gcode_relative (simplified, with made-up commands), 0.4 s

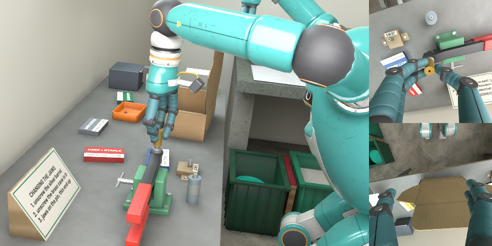R 364 -76 279, 0 0 -100, 0 100 0, 126, tips 0 -75 146, 12 74 147, -12 74 147. L 474 409 135, 1 0 -100, 16 99 0, 10, tips 0 15 145, 12 -12 147, -12 -13 147. Base. Camera 261 1222 480, 18 -92 -35, -97 -23 10

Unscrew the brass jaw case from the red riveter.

T2 G91 G1 X-2.2 Y0.1 Z-0.6 A0.1 B0.1 C47.1 S0.0
T2 M100 (thumb) 0.0 -8.1 -4.1
T2 M100 (index) 0.0 7.0 -1.9
T2 M100 (middle) 0.0 5.4 -2.9
